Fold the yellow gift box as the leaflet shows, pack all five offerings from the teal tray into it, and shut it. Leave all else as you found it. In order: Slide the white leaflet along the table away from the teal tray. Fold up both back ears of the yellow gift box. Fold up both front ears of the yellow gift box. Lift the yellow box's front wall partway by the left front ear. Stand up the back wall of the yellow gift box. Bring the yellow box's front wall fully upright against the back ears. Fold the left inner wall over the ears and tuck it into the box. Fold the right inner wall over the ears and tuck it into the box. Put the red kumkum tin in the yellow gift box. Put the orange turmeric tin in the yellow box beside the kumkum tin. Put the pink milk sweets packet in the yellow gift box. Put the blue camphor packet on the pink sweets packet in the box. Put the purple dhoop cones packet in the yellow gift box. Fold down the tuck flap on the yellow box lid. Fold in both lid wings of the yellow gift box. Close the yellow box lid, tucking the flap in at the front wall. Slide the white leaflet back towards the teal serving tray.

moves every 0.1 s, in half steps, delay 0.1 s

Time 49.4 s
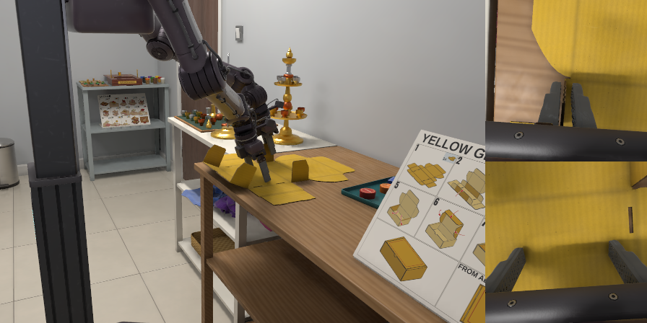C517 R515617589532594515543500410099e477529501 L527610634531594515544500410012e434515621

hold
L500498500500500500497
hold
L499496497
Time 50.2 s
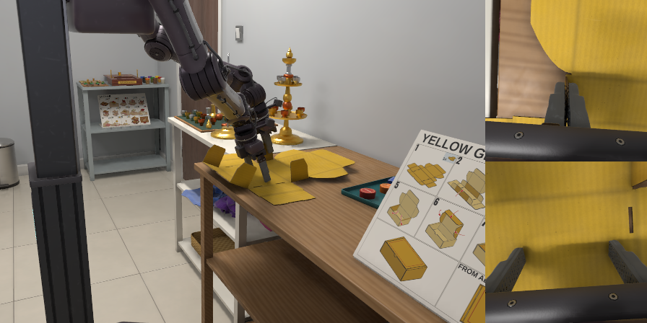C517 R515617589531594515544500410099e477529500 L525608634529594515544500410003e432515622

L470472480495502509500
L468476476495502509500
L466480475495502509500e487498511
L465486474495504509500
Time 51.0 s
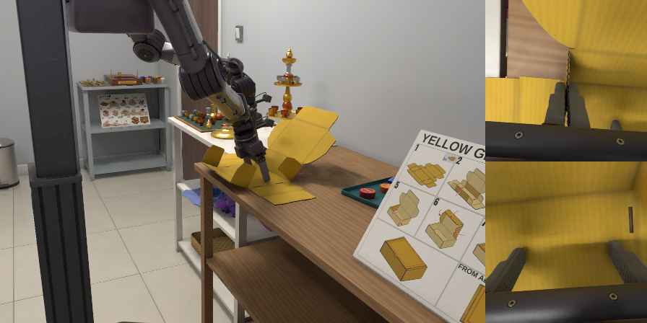C517 R514617589531594516545500411099e477529500 L512603628522597512546501411003e422517627

L474510477
hold
L493504489
hold
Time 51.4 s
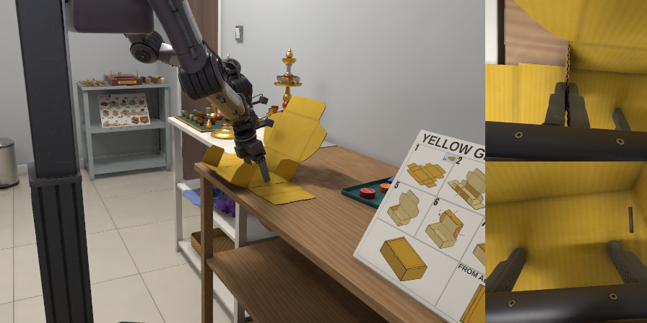C517 R514617589531594516545500411099e477529500 L508604626520597511545501411003e420518627

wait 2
L494504491
L490508489502502492500
L485512486508502484500
L482514487510500480500
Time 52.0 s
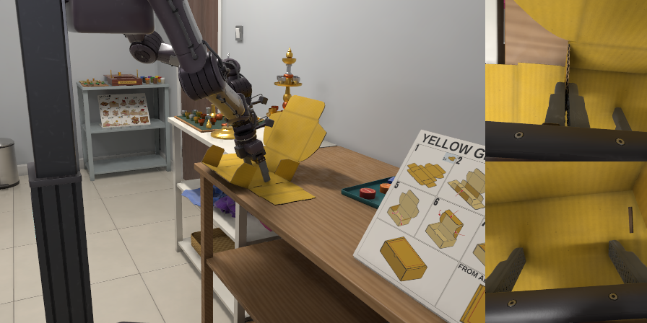C517 R514617589531594516545500411099e477529500 L508605625522597512545500411002e417518627

L482516487510500480500
L482518487510502483500
L484520488509502485500
L484524488508502484500
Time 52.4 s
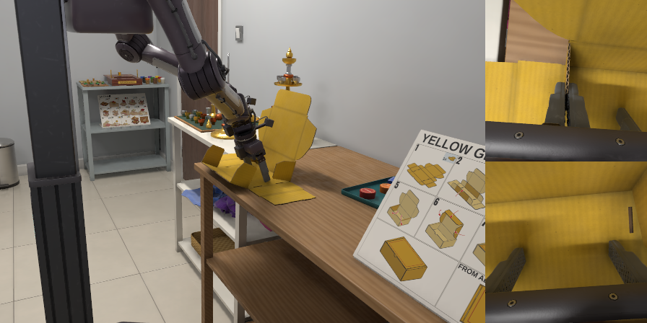C517 R514617589531594516545500411099e477529500 L505606624538590521546501411002e407517630

L486526489509502482500
L486526492510502483500
R502516489 L488524493508502486500
R501480491496502500500 L491518495504502493500
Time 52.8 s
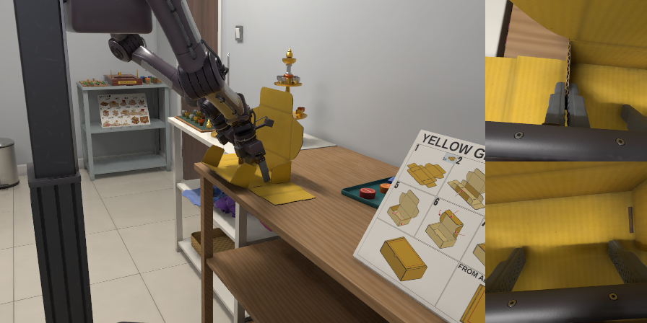C517 R514617589531594516545500411099e477529501 L502610622551581528546501411003e402517631

R502440492e512502477 L491518495503504499500
R503412499498500499500
R505416491499500497460
R514452466506500487460
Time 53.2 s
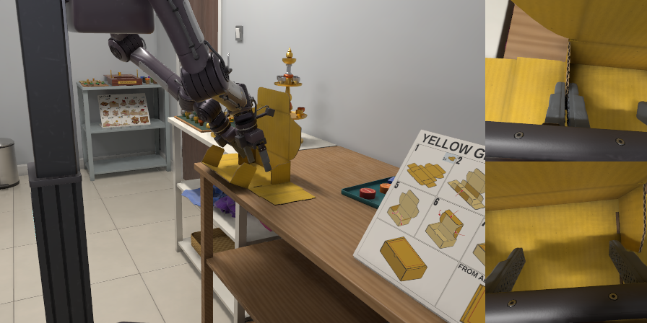C517 R515606589531594514545498411100e479529496 L502610622555579529546500411002e401517632

R520488440514498478460
R522512422517498473500
R518520420518498471500
R492520429517498473460
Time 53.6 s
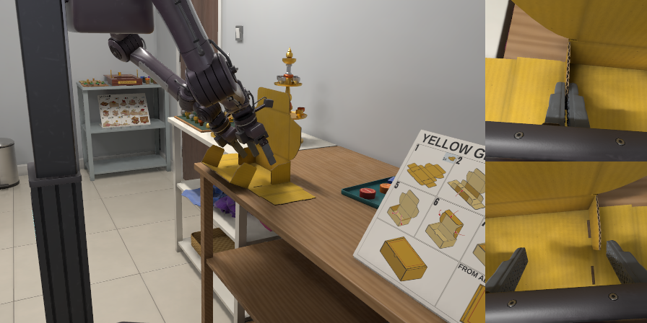C517 R518601578544587522546499411086e485529479 L502610622555578529546500411002e401517631

R463520442516500474472
R458538461510500480500
R468554476505500489500e495506520
R480538490503500495500e493508519
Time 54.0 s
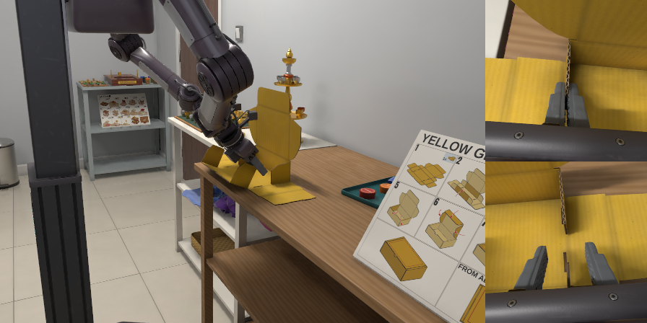C517 R514607565559575531546500411044e491525470 L502610622555578529546500411002e401517631

hold
R498502499
hold
hold
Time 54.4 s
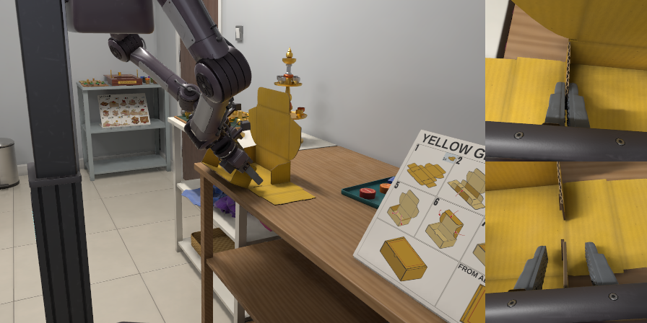C517 R511612564561573532546500411044e490525472 L502610622555578529546500411002e401517631

hold
R500500500
hold
R500500500
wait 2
R510508506
R523514512
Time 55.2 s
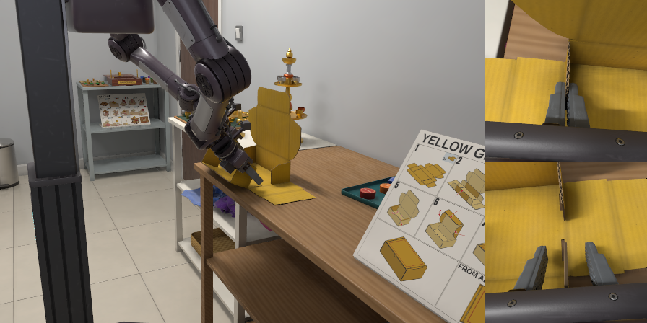C517 R511612564561573532546500411044e490525473 L502610622555578529546500411002e401517631

R530506516
R536498515
R542500516
R542506516 L493518493
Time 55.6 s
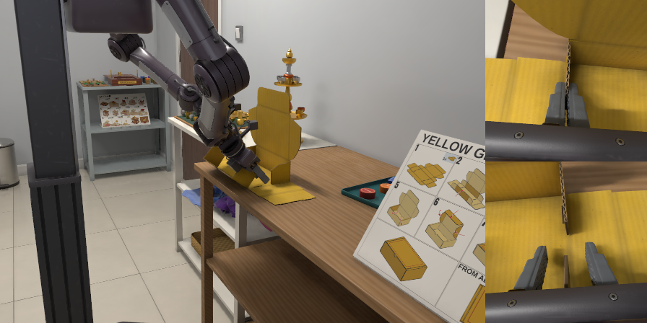C517 R517611568560573532547501411044e489526474 L502610622555578529546500411002e401517631

R542512516
R540516515
R538520514
R535524512
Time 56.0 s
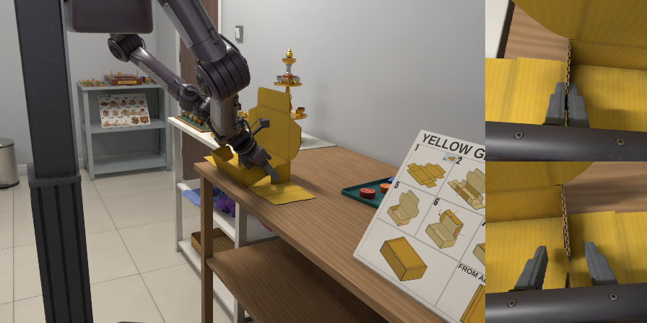C517 R525612572559574532546501411044e490526477 L502610622555578529546500411002e401517631

R531528510
R525528508500500496460e499500532
R511522502500500496460
R504516498500500496460
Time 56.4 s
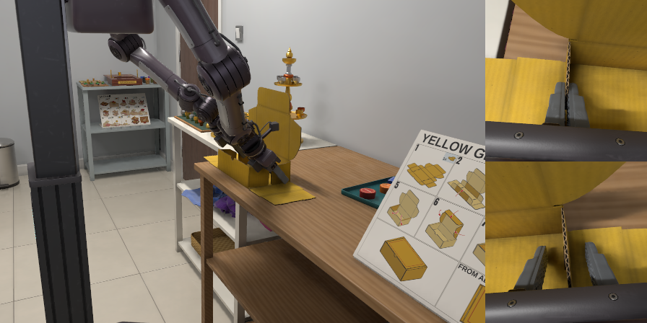C517 R531615575559575531546500411044e490526483 L502610622555578529546500411002e401517631

R505516496500500496500
R505514496501500494471
hold
hold
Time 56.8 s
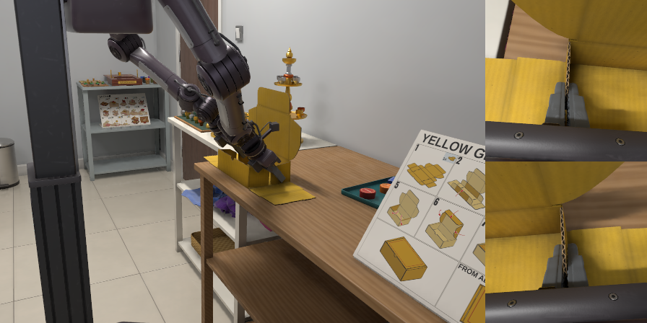C517 R532615575559575530546500411003e490526483 L502610622555578529546500411002e401517631

hold
hold
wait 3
L494512494501502503540
R503512499 L496506495501502503540e504496505
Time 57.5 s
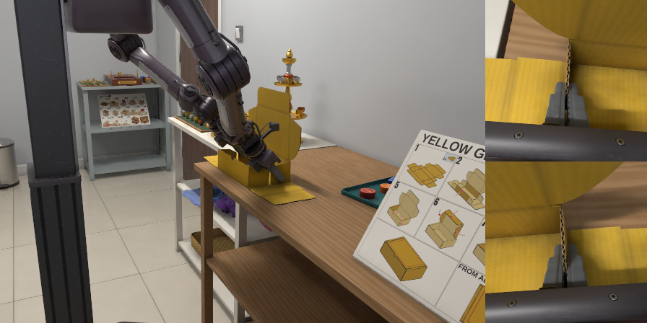C517 R532615575559575530546500411002e490526483 L502610622555578529546501411002e401517631

R503510499 L498500496501502503540
L495490497498502503540
R503508499507498497500 L480460497492502514540
R502510497509500496500 L463434503485500524540
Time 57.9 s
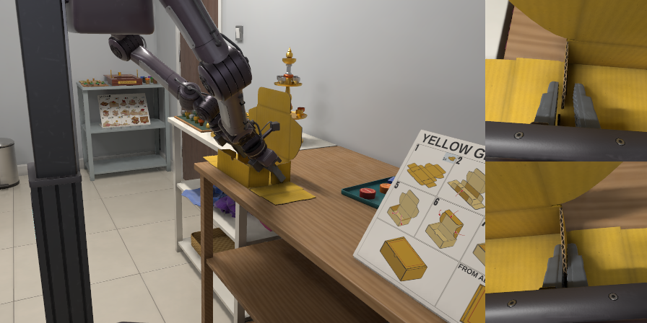C517 R532614575559575531546500411002e490526483 L501608622553580528546500411024e401516633

R502510497511500497500 L460438520480504521528
R502508497511500497500 L465454537476508513500
R502508497510500499500 L472470553471510506500
R502508497510500499500 L475480560468512502500
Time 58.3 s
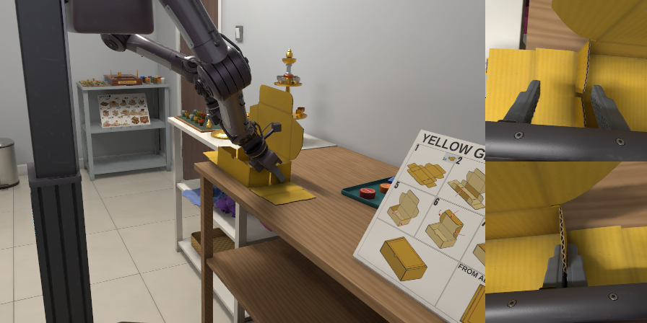C517 R532614575557575534546506411002e490526481 L494596628544589512542491410060e393509639

R502508497511500497500 L474484562467512501500
R502508497511500497500 L477482561466512498500
R502508497511500497500 L476486563469512497500
R502508497511500497500 L474490566472512497500
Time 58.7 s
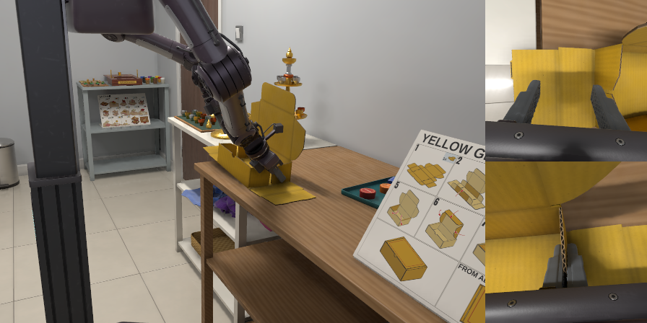C517 R532614575555574538546511412002e490526479 L489592642544588486534469411060e389501643

R502508497513500498500 L468504567477510495500e520488510
R502508497513500498500 L465516572483506494500
R502508497511502497500 L461526575487504494500
R502508497508502498500 L465526570490504494500
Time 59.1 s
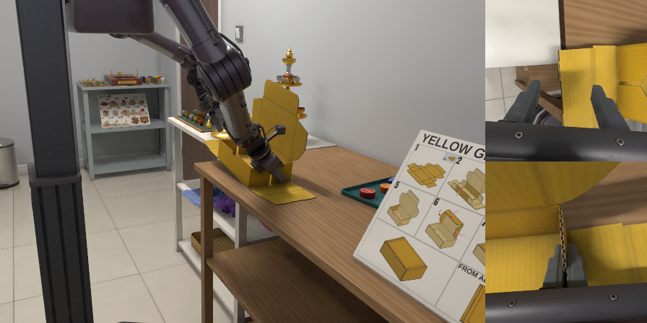C517 R532614575552574543546518413002e490526476 L481594658546583469527454416060e392499645

R501508498508502498500 L476516544493502496500
L492504514
hold
hold
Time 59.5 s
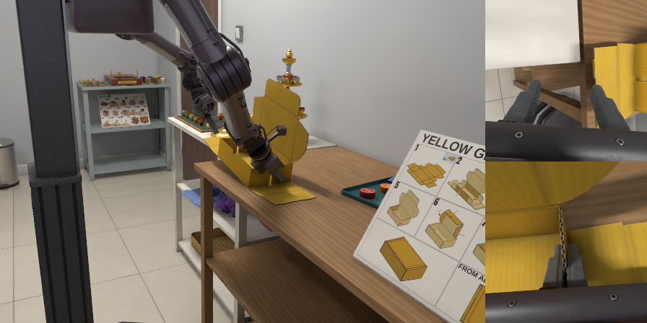C517 R532614575552573544545520413002e490526475 L477597666548580465524449418060e399500645

L502526492
L507552485
L511556478
L511550474
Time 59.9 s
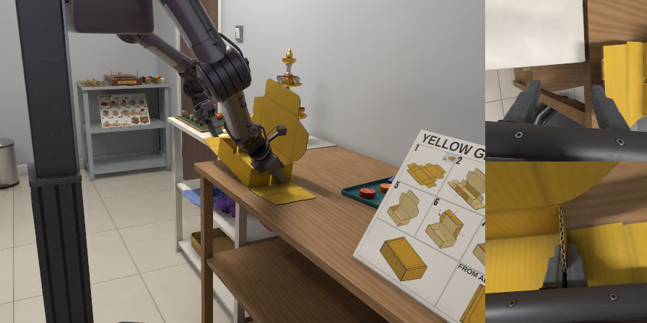C517 R532614575552573544545520413002e490526475 L478604664548580465525449418060e403503643

L517536461
R501508498503502495500 L521520454
R501508498498502492500 L517502464500500500500
R500508500495500490500 L512488472498502499500
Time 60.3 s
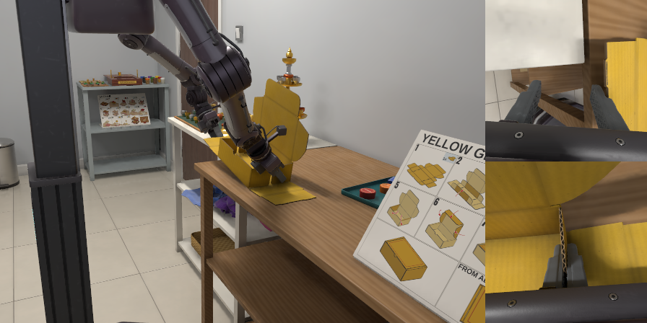C517 R532614575552574543545519413002e490526475 L482611657548581465525450417058e406507640

R496508502493500489500 L511486474497502498500
R496508502495500490500 L511486474
R497510501495500490500 L512484477497502498500
R497510501495500490500 L511484478497502498500
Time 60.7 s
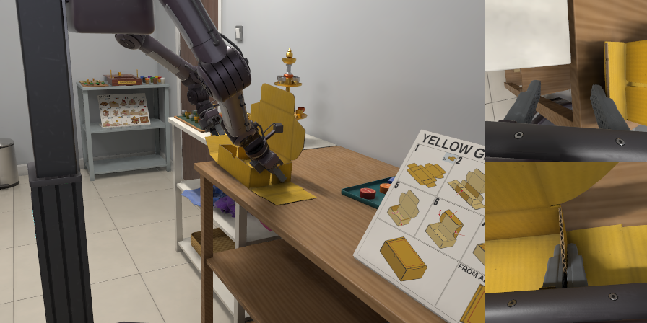C517 R532614575556575536546508412002e490526479 L484608653548579463523447418059e404507640

R497512501495500490500 L510486480497502498500
R497512501493500489500 L510486480495502497500
L515482472491504495500
L520480463490504494500
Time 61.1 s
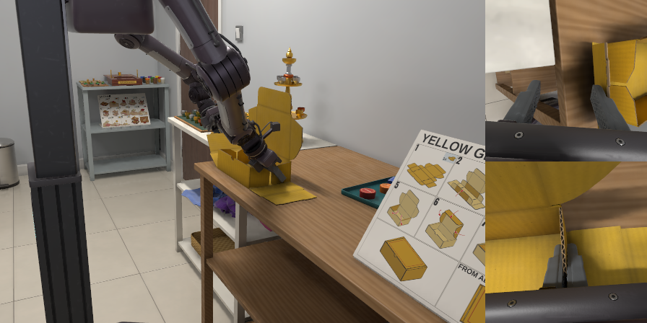C517 R532614575559575531546500411002e490526482 L486605649549577459521444420059e404507640

L523480455487504494500
L522482452489504495500
L524484454491504495500
L523488455491504495500
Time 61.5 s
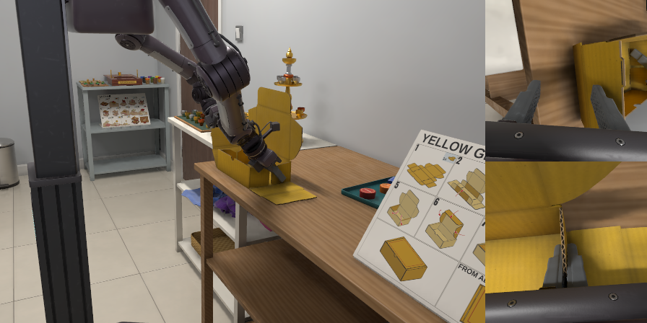C517 R532614575559575531546500411002e489526482 L491601640551570451516436425060e404508640

L523490455493502496500
L523494455
L523498455
L522502457
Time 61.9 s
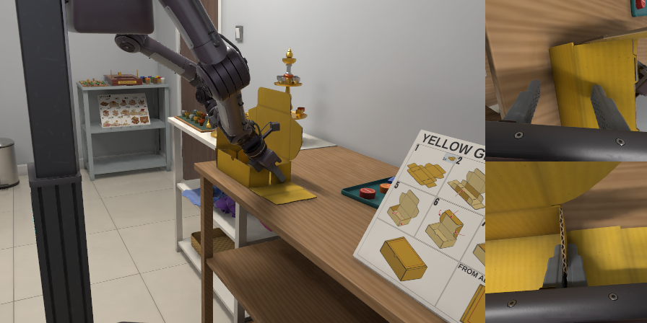C517 R532614575559575531546500411002e489526482 L496599631552567447513433427060e404510638

L521504459503500502500
L522508457507498504500e504506493
L523512455509496505500
L522514457510496504500
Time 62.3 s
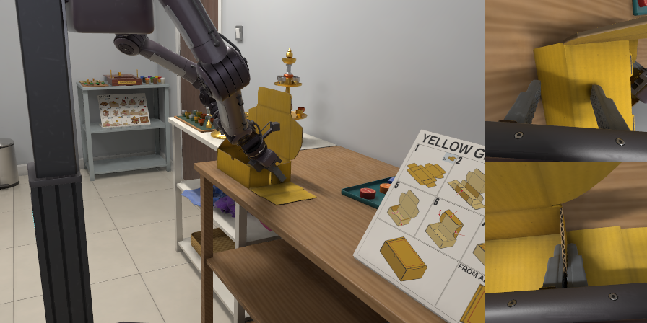C517 R532614575559575531546500411002e489526482 L500601623551570450515436425059e404512636

L513512471507498504500
hold
hold
hold
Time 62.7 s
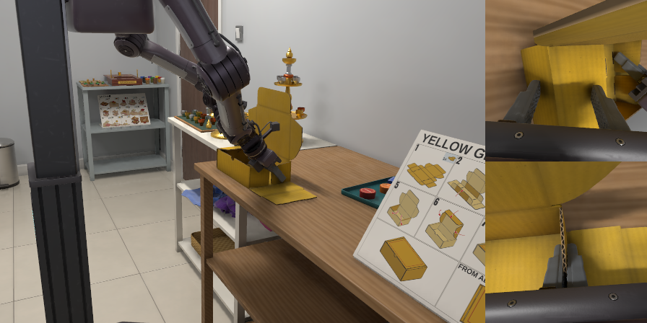C517 R532614575559575531546500411002e489526483 L502602618550573453518438423060e405513635

L502510497516496505500
L507516497530490509500
L509518496534488509500
L509518501534486506500
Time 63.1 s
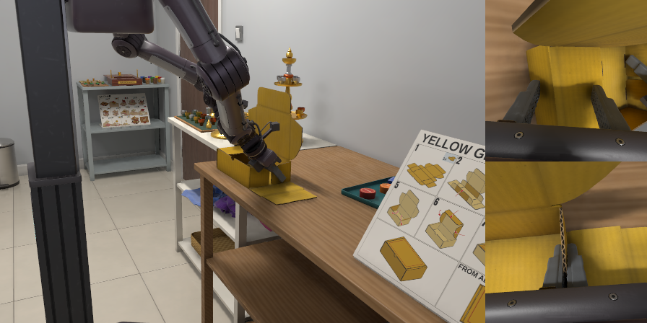C517 R532615575559575531546500411002e489526483 L503604618549580466523450417060e403514634

L511520505534486502500
L510518511536486499500
L506516513537486497500
L505516515537486497500
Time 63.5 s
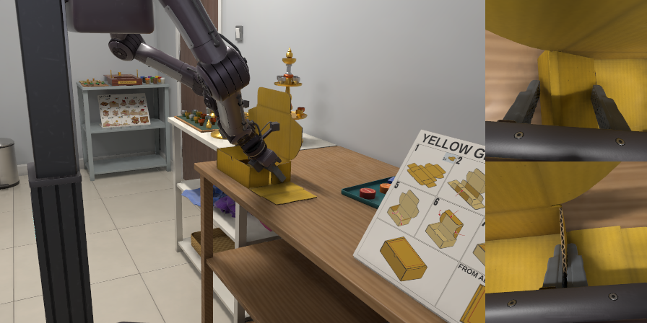C517 R532615575559575531546500411002e489526483 L505607619551586492532472410060e401516632

L503516518536484499500
L500514519535482500500
L497512520534480502500
L497508520532480505500
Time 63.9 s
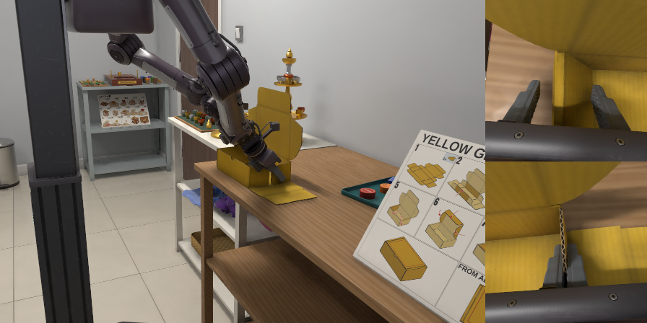C517 R532615575559575531546500411002e489526483 L506611622551584520543495410060e401519629

L497504520530480509500
L497502517528480508500
L495502511518488504500
L497500505
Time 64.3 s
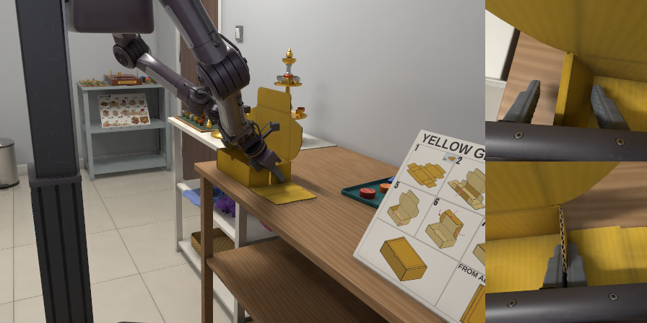C517 R532614575559575531546500411002e489526483 L505611625542580543555515418060e407522625

L499500502502498501500
L500500500500498500460
L500500500500500500460
L499500502500500500460
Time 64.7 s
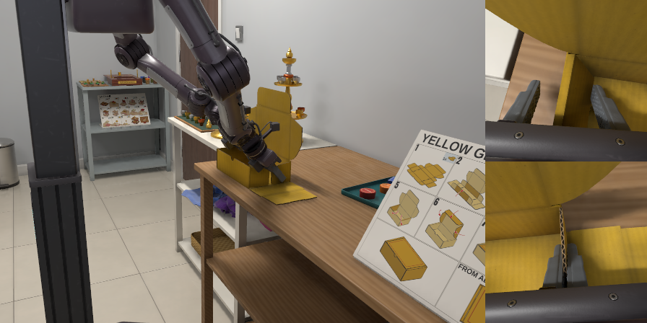C517 R532614575559575531546500411002e489526483 L505612626542579545556516419060e408522624

hold
L499500502500500500469
hold
hold
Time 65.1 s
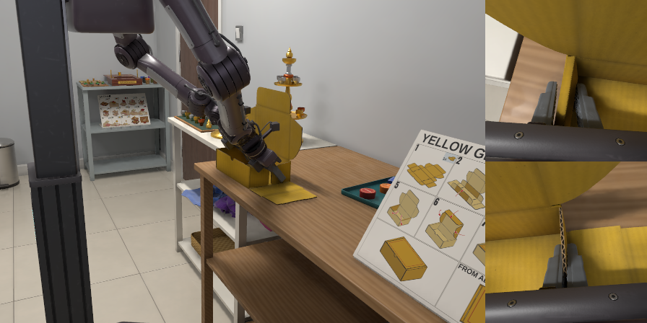C517 R532614576559575531546500411002e489526483 L505612626542579544556516419021e408522624

hold
hold
hold
hold
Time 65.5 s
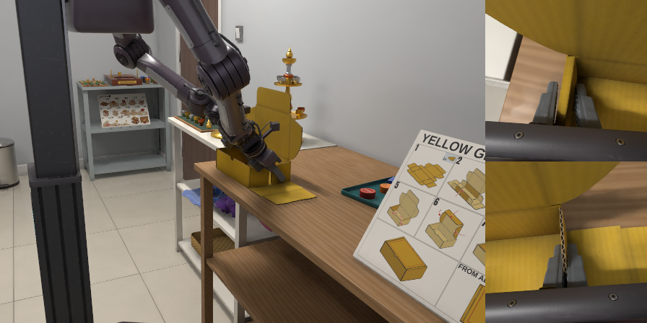C517 R532614576559575531546500411002e489526483 L505612626542579543555515418019e407522625

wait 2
L499510497503498502510
L499522497
L499532497
L499540497e523508486
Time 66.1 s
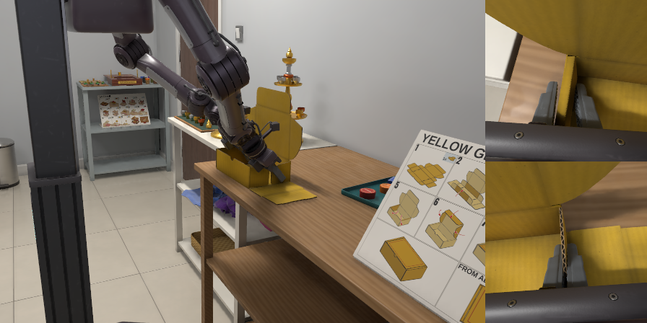C517 R532614576559575531546500411002e489526483 L505612626542579544555516418021e408522624

L499544497503498502497
L499546497503498499491
hold
L500542500505498499503
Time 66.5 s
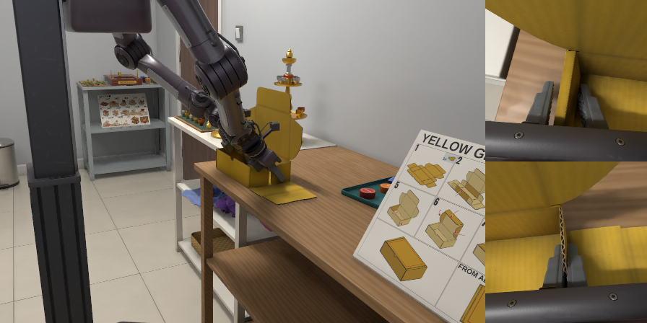C517 R532614576559575531546500411002e489526484 L505615626541581543555515418029e409523623

L501528498
L499516502508498495500
L503506499501502491500
L505502496494508487500
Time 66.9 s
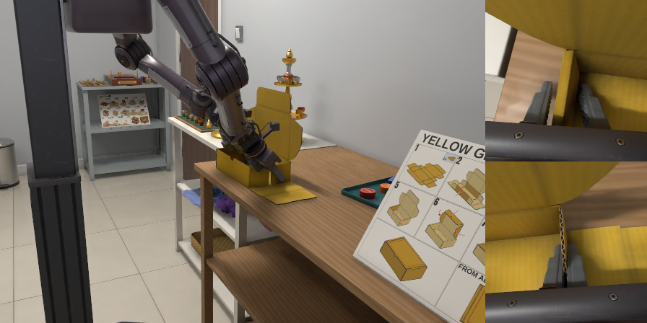C517 R532614576559575531546500411002e489526483 L505615626540582542554516417032e409523623

L506500494487514483500
L505500496483516485500
L500502500487512490500
R501512494501500494500
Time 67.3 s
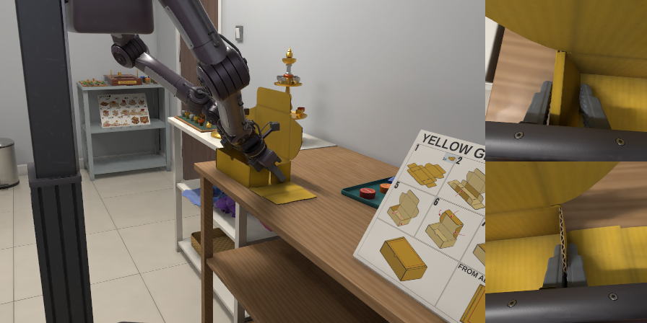C517 R532614576559575531546500411002e489526483 L506614623549582529547503412032e404521626

hold
L497504505
L496502507
L491496506503498499500
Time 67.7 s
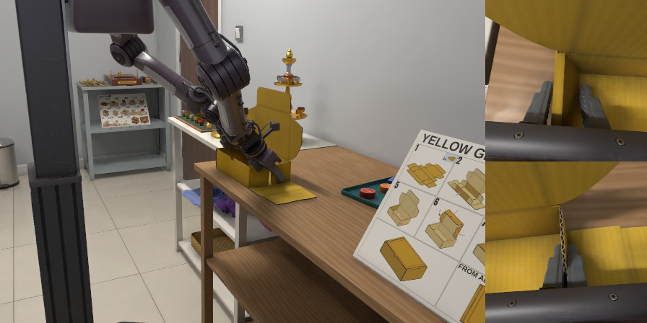C517 R532614576559575531546500411002e489526483 L506614623552582526546500411032e404521627

L488490509504494500500
L490488505510490503500
L493492507515486507500
L496494507518484509500
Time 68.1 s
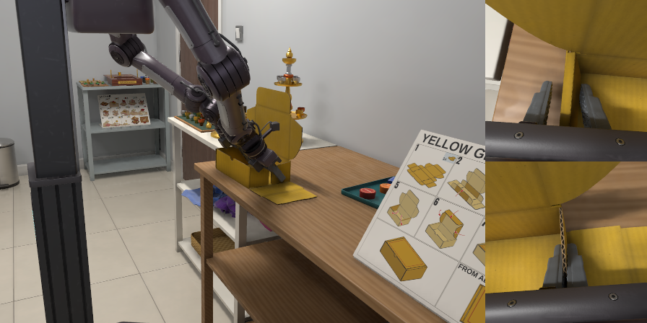C517 R532614576559575531547500412002e489526483 L504612625548581533551505414032e402521627

L496496507520484510500
L497498505513490506500
hold
hold
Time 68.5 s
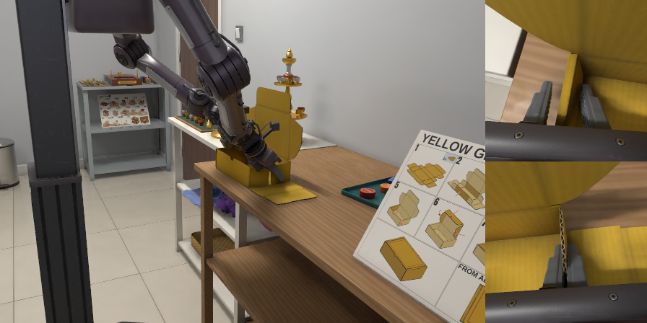C517 R532614576559575531546500411002e489526483 L504611626540579546558517420032e407522625

L498500499500500500481
hold
hold
hold
hold
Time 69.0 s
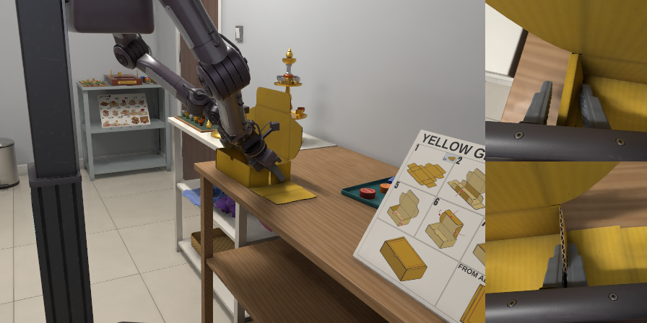C517 R532614576559575531547500411002e489526483 L504611626541579546558516420029e407522625

hold
hold
hold
L499512502
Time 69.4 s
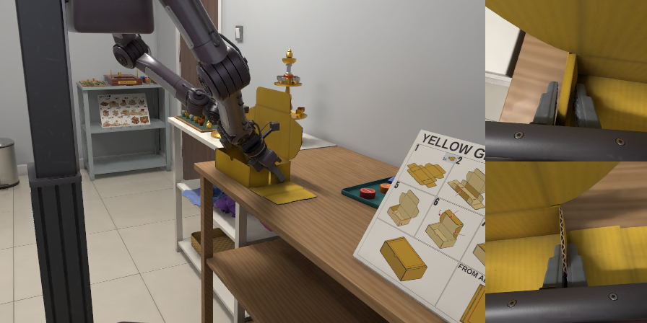C517 R532614576559575532547500412002e489526483 L504611626542579544557515419019e406522625

L499522502503498502508
L497532501
L497542501
L496548500
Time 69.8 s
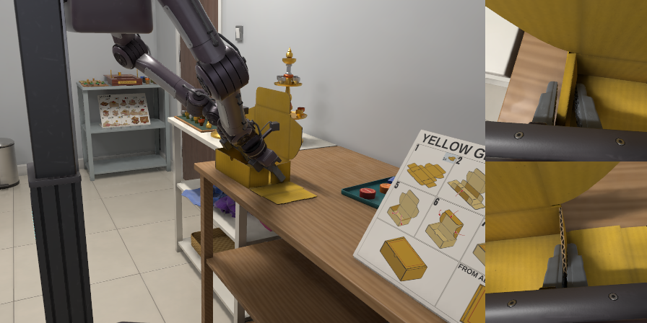C517 R532614576559575531547500412002e489526483 L504613626542579543557514419020e407522624

L496550500
L497546501
L497544501
hold
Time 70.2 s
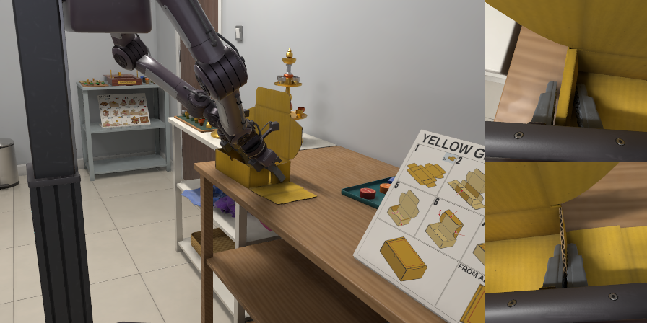C517 R532614576559575531547500412002e489526484 L504615626541581542556514418021e408523623

hold
L497542501508496498500
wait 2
L500544500508496498509
L500546500
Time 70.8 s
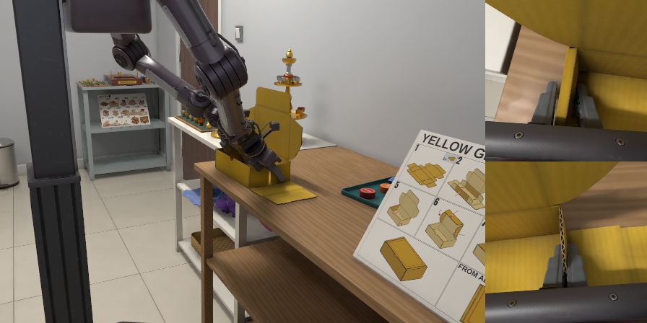C517 R532614576559575531547500412002e489526484 L503615626540581542556515419021e408523623

L500548500
L500546500
hold
L500548500
Le525506485
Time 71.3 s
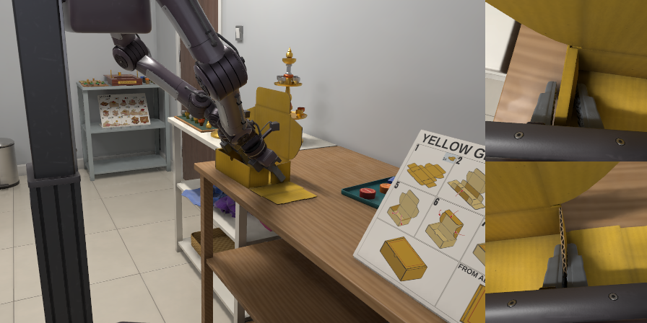C517 R532614576559575531547500412002e489526484 L503616626539582542556515419022e408524622

hold
hold
hold
L500536500508498495510
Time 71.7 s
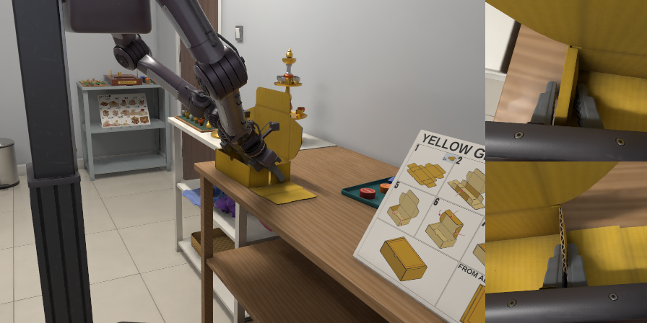C517 R532614576559575531547500411002e489526484 L503616626539582542556515419022e409523623

L500522500
L500510500
L501500498507498492500
L505498496500504488500
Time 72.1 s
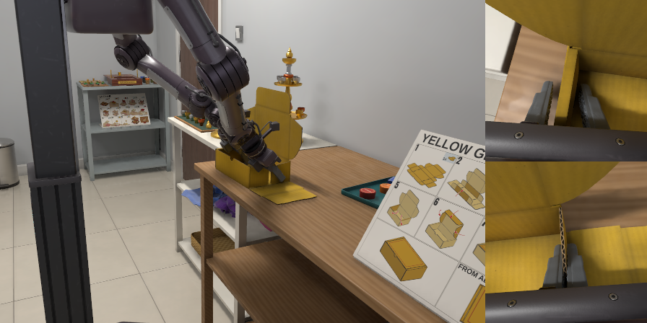C517 R532614576559575531547500411002e489526483 L503615626539582543556516419032e408523623

R502512492 L505498491491510488500
L505498491485514486500
L504498493483516485500
L502498497489510491500
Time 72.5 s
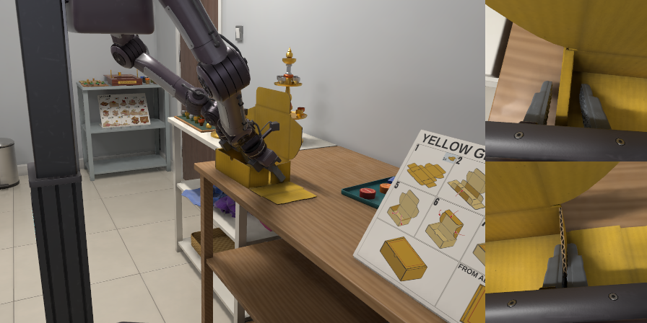C517 R532614576559575531547500411002e489526483 L504614625548581533551504414032e404522626

hold
hold
hold
hold
